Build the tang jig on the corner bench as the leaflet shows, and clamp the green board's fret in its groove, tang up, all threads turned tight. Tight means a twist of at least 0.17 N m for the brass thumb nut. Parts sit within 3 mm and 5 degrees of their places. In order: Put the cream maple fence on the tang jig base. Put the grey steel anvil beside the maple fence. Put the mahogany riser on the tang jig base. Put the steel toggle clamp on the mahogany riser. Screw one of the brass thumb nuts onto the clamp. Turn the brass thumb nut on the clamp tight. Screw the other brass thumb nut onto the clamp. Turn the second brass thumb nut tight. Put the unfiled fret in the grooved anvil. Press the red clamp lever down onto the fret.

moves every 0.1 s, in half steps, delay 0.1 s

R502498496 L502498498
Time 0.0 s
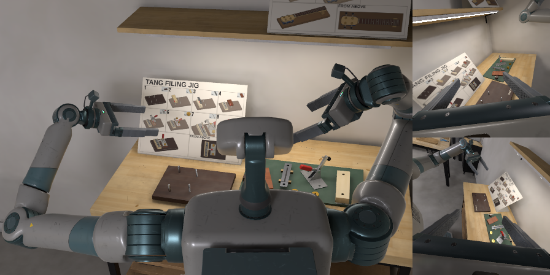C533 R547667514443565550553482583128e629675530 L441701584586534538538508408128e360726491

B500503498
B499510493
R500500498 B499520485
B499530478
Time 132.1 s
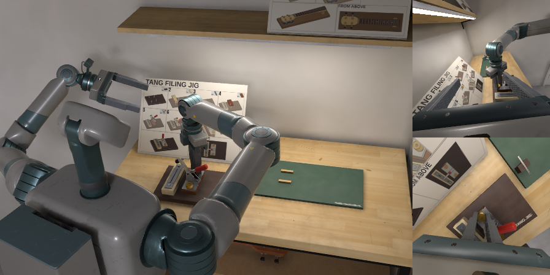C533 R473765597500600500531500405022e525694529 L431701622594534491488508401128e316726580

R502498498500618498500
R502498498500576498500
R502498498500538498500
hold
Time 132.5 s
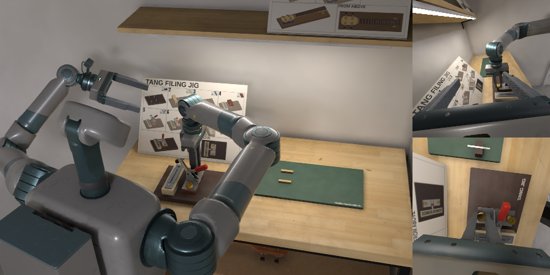C533 R473765597500600500466500406022e525694529 L431701622594534491488508401128e316726580

hold
hold
hold
R502498498500488500510
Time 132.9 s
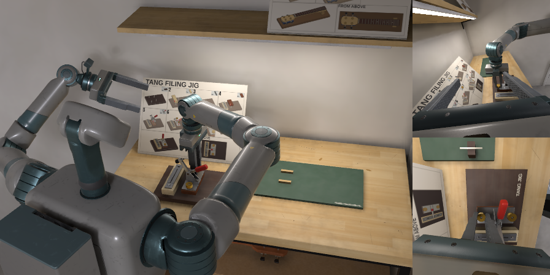C533 R473765597500600500459500409022e525694529 L431701622594534491488508401128e316726580

R502498498500470500509
R502498498500432500500
R500500496500396500500
R500498496500368500500
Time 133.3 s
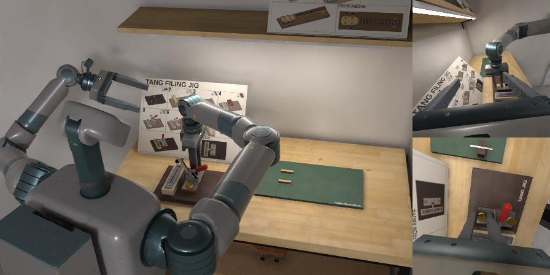C533 R473765597500600500480499402031e525694529 L431701622594534491488508401128e316726580

R500498496500356500500
R500498498500352500500
R500498498500350500500
R500498498502350500500
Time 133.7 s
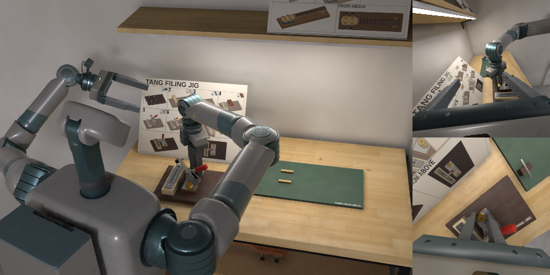C533 R473765597500600499555499416031e524694529 L431701622594534491488508401128e316726580

R500498496502350500500
R502498496500350500500
R502498496500350500500
R502498498500350500500
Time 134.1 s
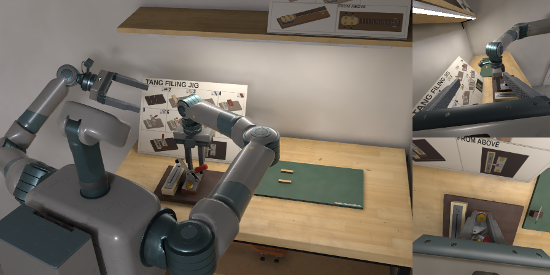C533 R473765597501600500599499484031e525694529 L431701622594534491488508401128e316726580

R500498498500350502500
R500498496500350502500
R500498496500350500500
R500498496500350500500
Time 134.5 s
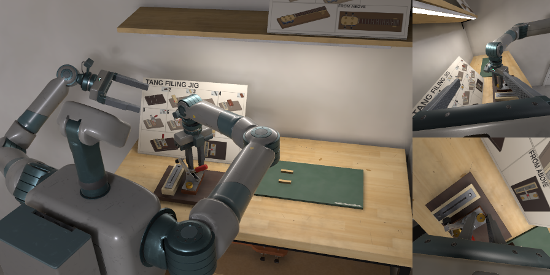C533 R473765597500600500579500562031e525695529 L431701622594534491488508401128e316726580

R500498498500350500500
R500498498500350500500
R500498498500350500500
R500498496500350500500
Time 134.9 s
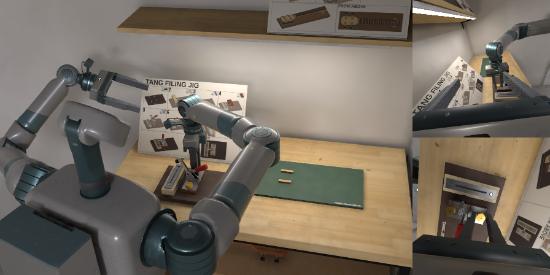C533 R473765597500600500507500600031e525695529 L431701622594534491488508401128e316726580

R500496496500350500500
R500498496500350500500
R500498498500350500500
R502498498500350500500
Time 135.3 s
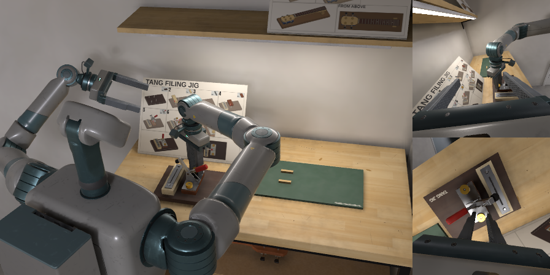C533 R473765597500600500431500573031e525695529 L431701622594534491488508401128e316726580

R502498498500350500500
R500498496500350500500
R500498496500358500500
R500498496500396500500
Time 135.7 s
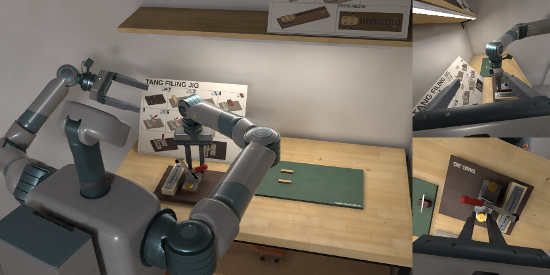C533 R473765597500600500400500498031e525695529 L431701622594534491488508401128e316726580

hold
R500498498500476498500
hold
hold
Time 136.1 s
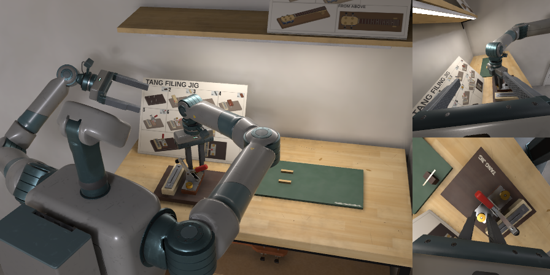C533 R473765597500600500407500464031e525695529 L431701622594534491488508401128e316726580

hold
hold
R500496496500500500485
hold
hold
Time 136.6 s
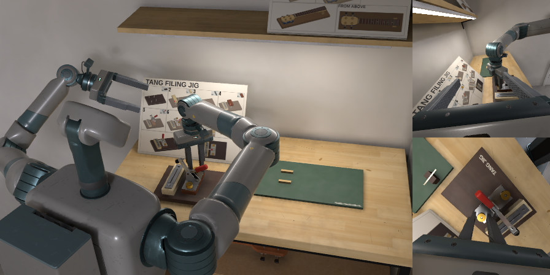C533 R473765597501600500407501464026e525695529 L431701622594534491488508401128e316726580

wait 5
R502496496
hold
hold
R502496496500544500500
R502496496502588500500
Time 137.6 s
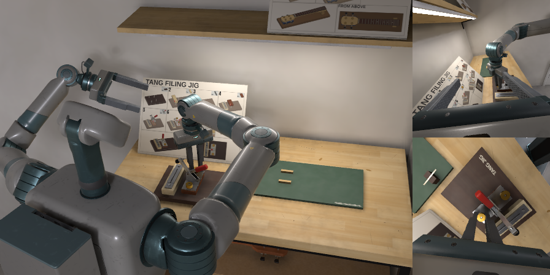C533 R473765597501600500407500464022e525695529 L431701622594534491488508401128e316726580

R502496496502622500500
R500496496502636500500
R500496496502640500500
R500496496502642500500
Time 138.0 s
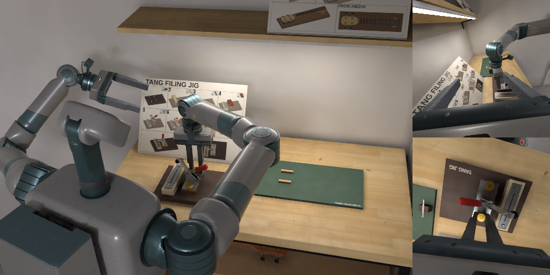C533 R473765597500600500404500527022e525695529 L431701622594534491488508401128e316726580

R500496496502642500500
R500496496500642500500
R500494496500642500500
R500494496502642500500
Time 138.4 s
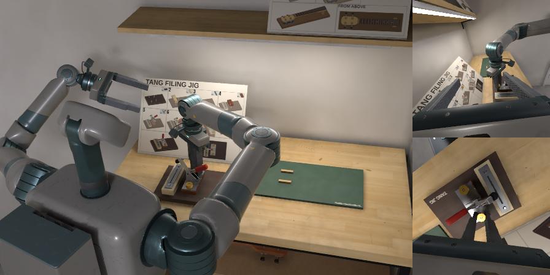C533 R473765597500600500451500587022e525695529 L431701622594534491488508401128e316726580

R500494496502642500500
R500494496502642500500
R500494498500642500500
R500494498500642498500
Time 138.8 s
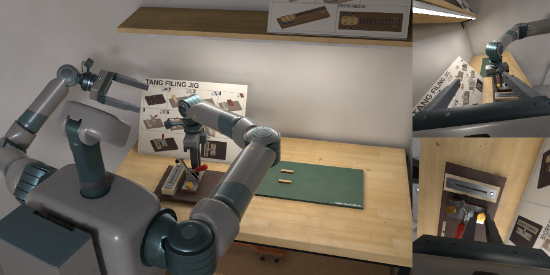C533 R473765597500600500527500596022e525695529 L431701622594534491488508401128e316726580

R500494498500642498500
R500494498500642498500
R500494498502642498500
R500494500502642498500
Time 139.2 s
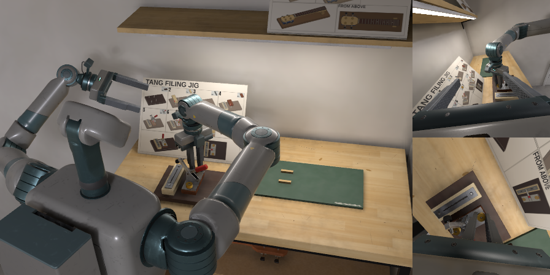C533 R473765597500600499587500549022e525695529 L431701622594534491488508401128e316726580

R500494500502642498500
R500494500502642498500
R502494500502642498500
R502494498502642498500
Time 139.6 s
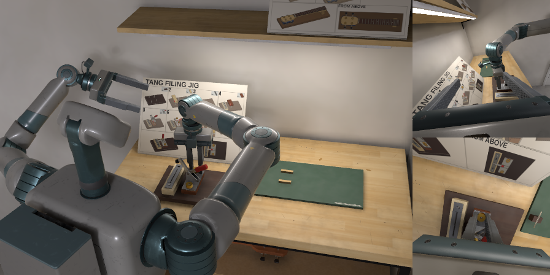C533 R473765597500600499596500473022e525695529 L431701622594534491488508401128e316726580

R502494498502642498500
R502494498500642498500
R502494498500642498500
R502494498500636498500
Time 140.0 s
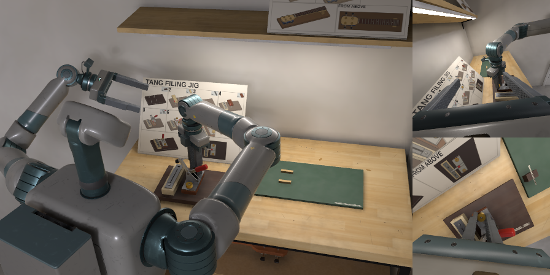C533 R473765597500600500550500413022e525695529 L431701622594534491488508401128e316726580

R502494498500600498500
R502494498500560498500
hold
hold
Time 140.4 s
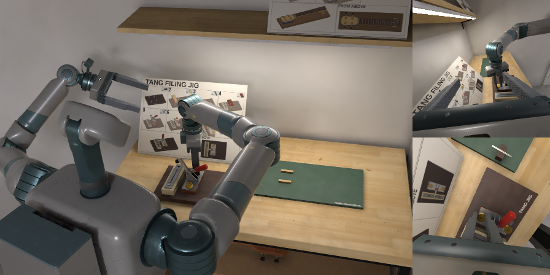C533 R473765597500600500501500400024e525694529 L431701622594534491488508401128e316726580

hold
R500494496500502500504
R500494496500502500510
R500494496500502500508
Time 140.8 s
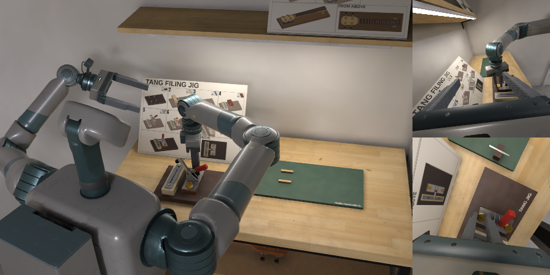C533 R473765597501600500499500400034e525694529 L431701622594534491488508401128e316726580

hold
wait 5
R500500498
hold
hold
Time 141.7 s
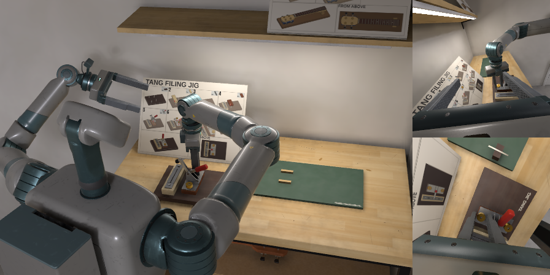C533 R473765597501600499498499400032e525694529 L431701622594534491488508401128e316726580

hold
R502478496
R502454496
R508422496502502500500
R518404495502504502500
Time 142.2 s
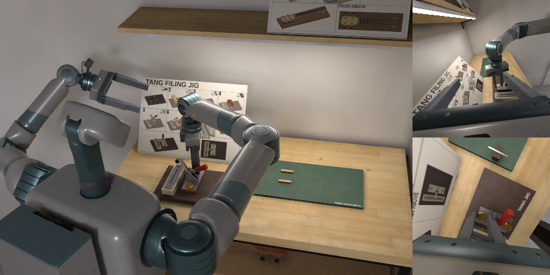C533 R473763597501600499498499400032e525693529 L431701622594534491488508401128e316726580

R553410488500514502500
R589432484500524500500
R617462479500532500500
R633486478500536500500
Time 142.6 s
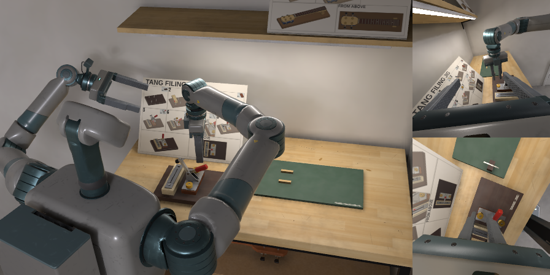C533 R480749596500600500492500400032e529685526 L431701622594534491488508401128e316726580

R637508478500536500500
R633522478500534500500
R621530480500530500500
R603532483500526500500
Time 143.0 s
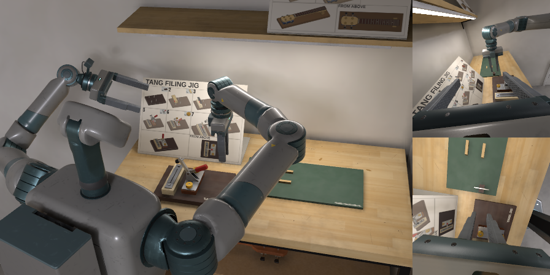C533 R501749593500600500472500404032e542685518 L432701622594534491488508401128e316726580

R581530486500518500500
R559526489500512500500
R539520490
R524514493500504500500
